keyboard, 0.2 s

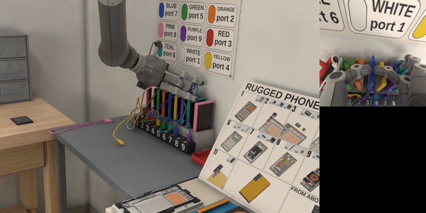R 72 290 1223, 73 49 48, 59 -7 -81, 4, tips 0 -15 159, 30 95 176, 0 12 161, -30 113 167. Base. Camera 473, 1 29 96, 100 -4 0

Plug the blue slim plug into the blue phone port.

> k1 l1 x4
